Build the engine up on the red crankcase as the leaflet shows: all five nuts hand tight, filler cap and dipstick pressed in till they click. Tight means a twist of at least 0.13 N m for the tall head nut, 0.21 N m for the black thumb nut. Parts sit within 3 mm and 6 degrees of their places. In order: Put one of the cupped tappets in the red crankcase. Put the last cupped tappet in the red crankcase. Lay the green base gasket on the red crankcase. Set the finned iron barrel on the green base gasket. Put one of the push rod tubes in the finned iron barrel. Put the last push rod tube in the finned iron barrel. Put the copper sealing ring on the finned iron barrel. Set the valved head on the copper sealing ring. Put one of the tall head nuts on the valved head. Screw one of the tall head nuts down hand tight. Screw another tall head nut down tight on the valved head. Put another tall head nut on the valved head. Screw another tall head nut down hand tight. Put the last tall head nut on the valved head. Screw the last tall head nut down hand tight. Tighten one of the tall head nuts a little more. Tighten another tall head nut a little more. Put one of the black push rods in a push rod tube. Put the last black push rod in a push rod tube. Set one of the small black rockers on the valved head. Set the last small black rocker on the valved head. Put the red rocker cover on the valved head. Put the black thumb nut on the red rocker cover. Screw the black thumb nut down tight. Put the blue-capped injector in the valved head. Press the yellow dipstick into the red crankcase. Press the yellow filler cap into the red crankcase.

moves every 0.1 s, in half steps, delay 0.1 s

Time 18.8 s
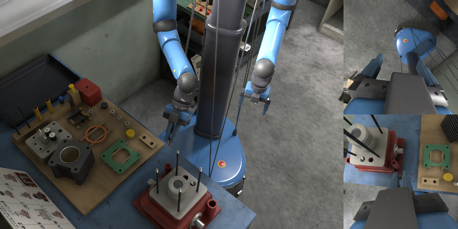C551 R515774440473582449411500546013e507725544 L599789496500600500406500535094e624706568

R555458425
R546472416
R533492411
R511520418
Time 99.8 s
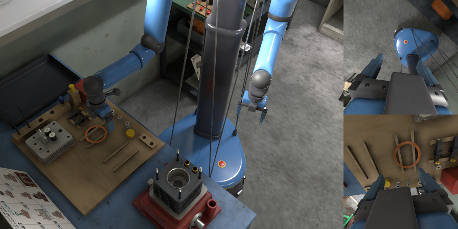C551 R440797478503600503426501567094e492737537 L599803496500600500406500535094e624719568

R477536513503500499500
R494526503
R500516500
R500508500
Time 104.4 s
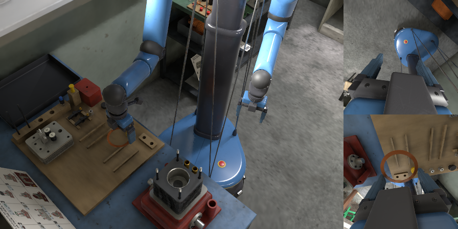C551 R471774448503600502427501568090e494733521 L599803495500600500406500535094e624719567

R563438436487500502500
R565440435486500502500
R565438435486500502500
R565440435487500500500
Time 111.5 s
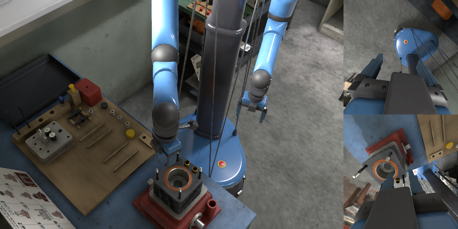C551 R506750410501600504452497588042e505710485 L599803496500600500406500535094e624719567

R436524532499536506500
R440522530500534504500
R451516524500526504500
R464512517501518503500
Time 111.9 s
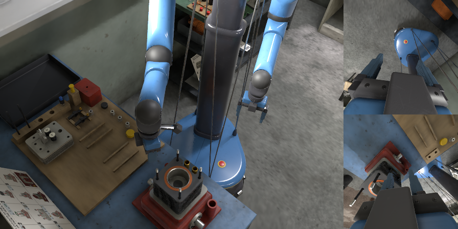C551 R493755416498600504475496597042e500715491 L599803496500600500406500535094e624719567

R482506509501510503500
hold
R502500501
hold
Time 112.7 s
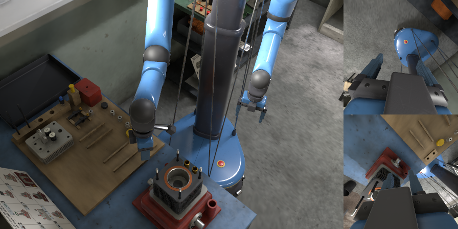C551 R489756418497600504479495598042e498716492 L598803496499600500406499535094e623719568

B502457499
B502454499
B501458499
B501468499
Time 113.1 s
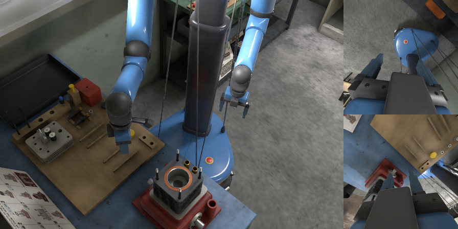C551 R467756425498600504480496598042e477716500 L576803503500600500406500535094e602719575

B501483499
hold
hold
hold
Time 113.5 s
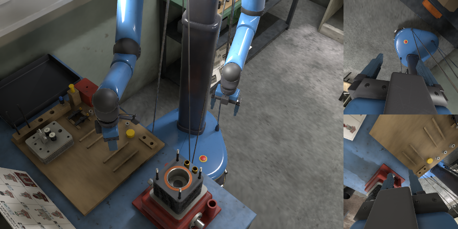C551 R463756426498600504480495598042e472716501 L572803504500600500406500535094e598719576

hold
hold
R492500503
hold
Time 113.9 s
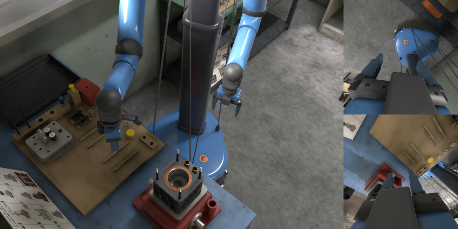C551 R463756426498600504480495598042e473716501 L572803504500600500406500535094e598719576

hold
hold
hold
R473506513499508502500
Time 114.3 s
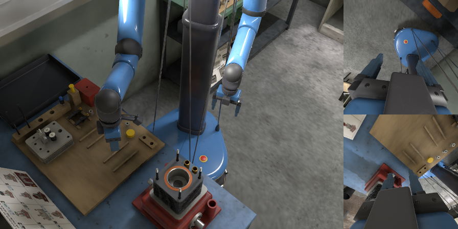C551 R464756426497600504480495598042e473716501 L573803504500600500406500535094e598719576

R442512524499518502500
R422516534501526503500
R410520539500530504500
R406520542500532504500
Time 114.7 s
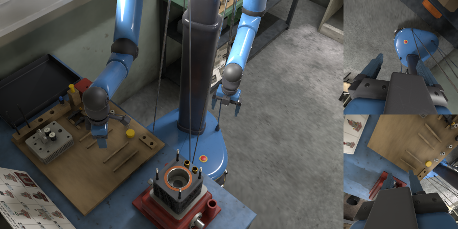C551 R451759431496600505495495600042e469718504 L573803504500600500406500535094e598719576

R408520542500532504500
R407520540499530506500
R406520542499530506500
R406520542502532505500
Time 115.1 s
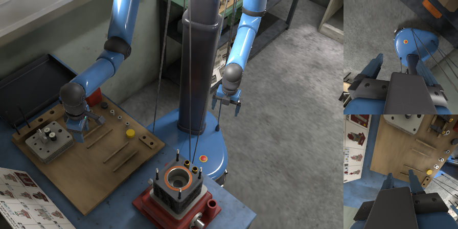C551 R427764441494600505522496598042e459722511 L573803504500600500406500535094e598719576

R405520541502532505500
R405520541499532506500
R406520542499532506500
R408520542499530506500
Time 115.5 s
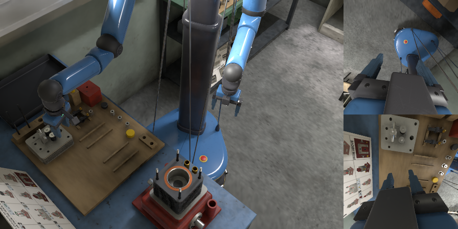C551 R409768448492599507542497591042e453721513 L573803504500600500406500535094e598719576

R409520541499530506500
R413522538500532504500
R419524535500530504500
R445532523500518504500
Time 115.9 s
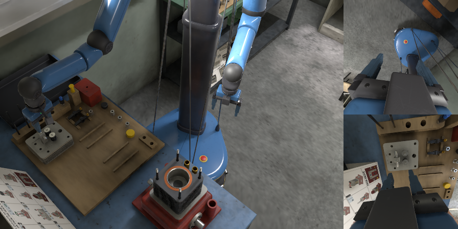C551 R389773457491599509563499578042e444718515 L573803504500600500406500535094e598719576

R474534511
R494526503
R500514500
R503508499
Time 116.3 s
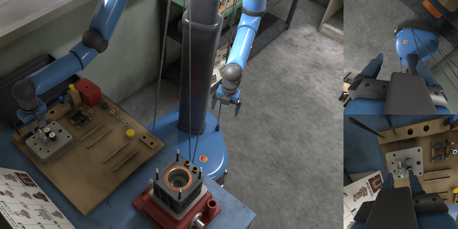C551 R383779459490599510567500575042e440717515 L573803504500600500406500535094e598719576

R500504500
hold
hold
R500500500
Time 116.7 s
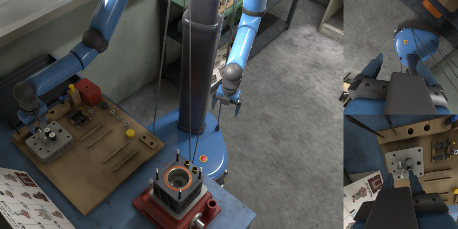C551 R383780459489599509566500575042e441717515 L573803504500600500406500535094e598719576

hold
hold
R500518500500502500500
R500538500
R500548500
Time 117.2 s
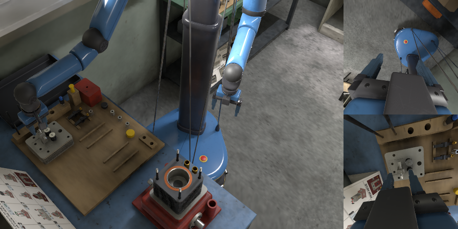C551 R383785459490599510567500574042e440716514 L573803504500600500406500535094e598719576

R501546498
R503542499
R503534499
R500518500
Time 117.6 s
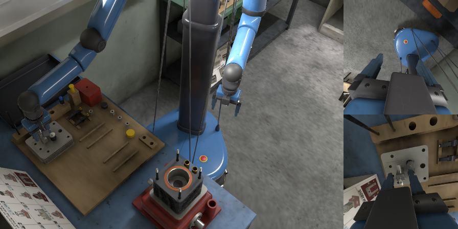C551 R384794459490599510567500574042e439714512 L573803504500600500406500535094e598719576

hold
hold
R500500500498500499460
R500500500500500500460
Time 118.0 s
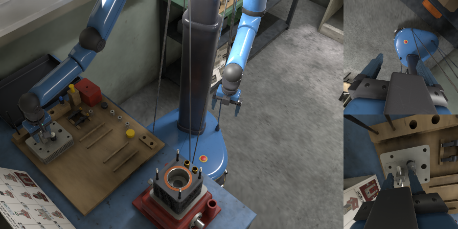C551 R383795459490599509567500574042e439714512 L573803504500600500406500535094e598719576

R500500500500500500460
hold
R502500501500500500472
hold
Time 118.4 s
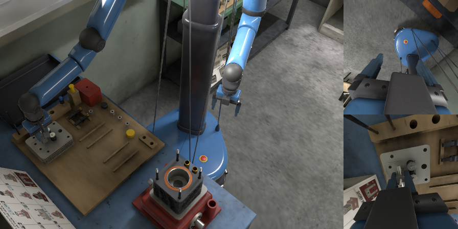C551 R383795459490599509567500574022e438714512 L573803504500600500406500535094e598719576

hold
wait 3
R502484501
R502468501
R502452496500498500500
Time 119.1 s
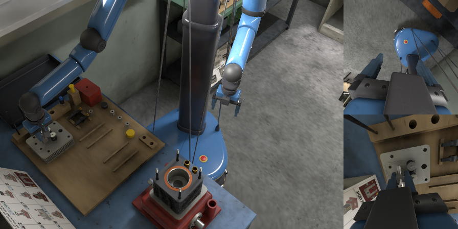C551 R384794459490599509567500574022e440716514 L572803504500600500406500535094e598720576

R508444493500496500500
R523434490500486500500
R532436485502476501500
R540442480501470503500
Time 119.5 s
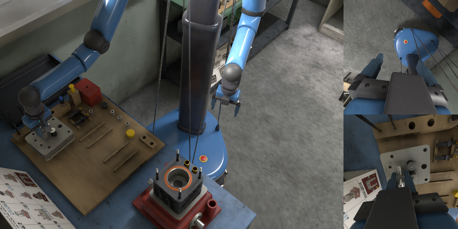C551 R388783457489599508559500581022e443719515 L573803504500600500406500535094e598719576

R547448479500466500500
R550446478501466498500
R550446478500466500500
R551446479500464500500
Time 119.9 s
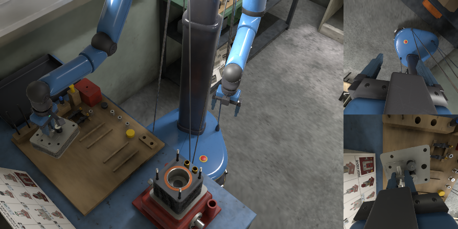C551 R397775453488599505539500592022e448721516 L573803504500600500406500535094e598719576

R550446481502464501500
R551446479502466501500
R551446479502466501500
R551446479500466500500
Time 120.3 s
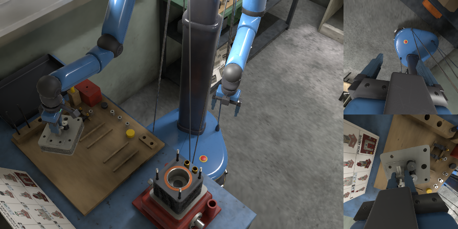C551 R409765448487599501509500600022e454723516 L573803504500600500406500535094e598719576

R551446479500464500500
R551446479502464501500
R550446481501466503500
R550448481496466503500
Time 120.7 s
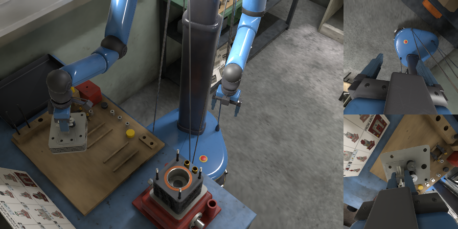C551 R420756443487599497481500598022e458724514 L573803504500600500406500535094e598719576

R550450481495466504500
R549452480495466506500
R550452478492466507500
R551454479490466506500
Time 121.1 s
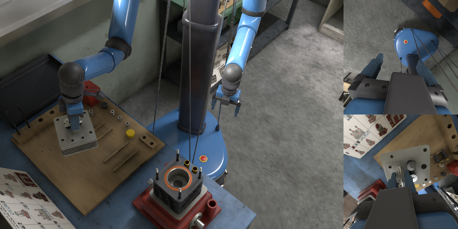C551 R430748438486598488456505590022e463724514 L573803504500600500406500535094e598719576

R550456481492466507500
R550456481492464507500
R551456479491464509500
R551458479491466509500
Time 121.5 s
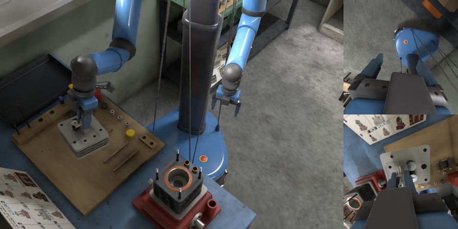C551 R441741433487596477433508574022e467725514 L573803504500600500406500535094e598719576

R551458479494466508500
R553458480494466508500
R556460479494466508500
R558462479494466508500
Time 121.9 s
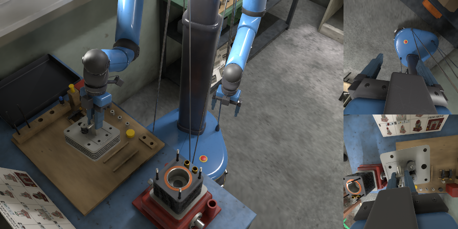C551 R451735429489595470417508556022e469724512 L573803504500600500406500535094e598719576

R561460478494466508500
R563460479494466508500
R566462478495466509500
R566466478496468507500
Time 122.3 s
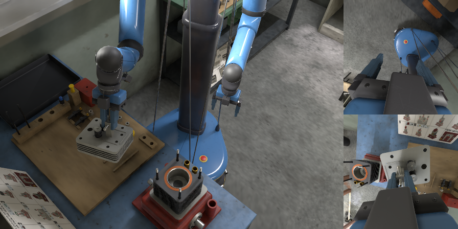C551 R464729424494594465405505532022e473722509 L573803504500600500406500535094e598719576

R566468478496468507500
R565470480498466508500
R565472480499466506500
R565474480499466506500
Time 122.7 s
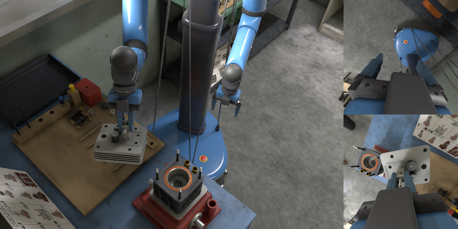C551 R479725418499594465400502506022e478719504 L573803504500600500406500535094e598719576

R563476479501466507500
R565476480503466506500
R564478481503466506500
R564478481503466506500
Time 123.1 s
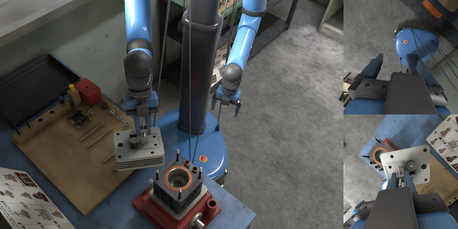C551 R493723413505595469402499480022e484714498 L573803504500600500406500535094e598719576

R564478481503466506500
R564478481506466505500
R561480482508466506500
R560478484508466506500
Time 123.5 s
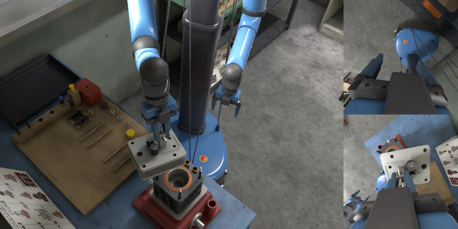C551 R507721408509597478411498454022e490706491 L573803504500600500406500535094e598719576

R560478484508468506500
R557480485506468505500
R552482486506470505500
R536490492504478502500
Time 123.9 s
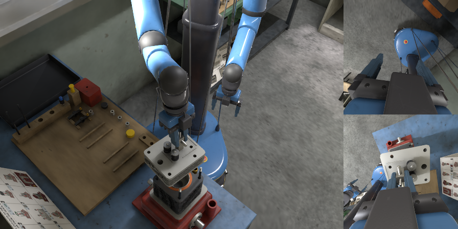C551 R522720404510599489428500431022e498691483 L573803504500600500406500535094e598719576

R522498496501488503500
R507504499499496502500
R502498501
R496496503
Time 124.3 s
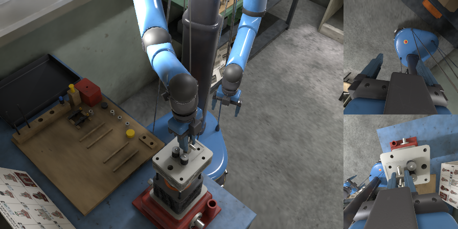C551 R525723403511599492432501427022e499689482 L573803504500600500406500535094e598719576

R498492504
hold
hold
hold
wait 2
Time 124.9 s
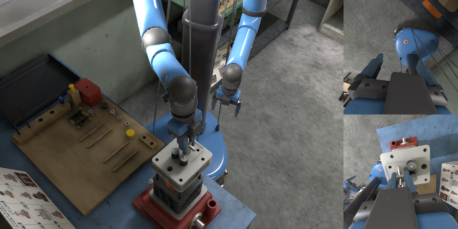C551 R525724403510599492432501427022e499689482 L573803504500600500406500535094e598719576

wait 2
R500488504
R500488504496500503500
R501490507495498502500
R501492507493496501500
R501496507
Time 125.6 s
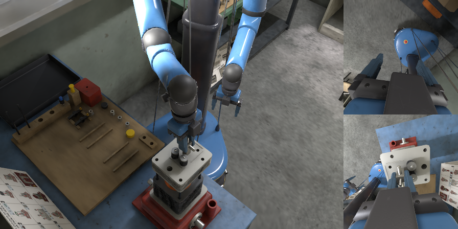C551 R525724403510599490433500426022e499692483 L573803503500600500406500535094e598719576

R499496506
R500496504
R499498502
hold
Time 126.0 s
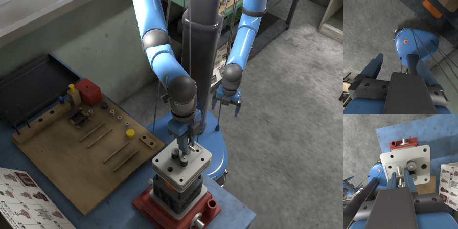C551 R525726404510599489433499426022e499693484 L573803504500600500406500535094e598719576

R500490504
R500486504
hold
hold
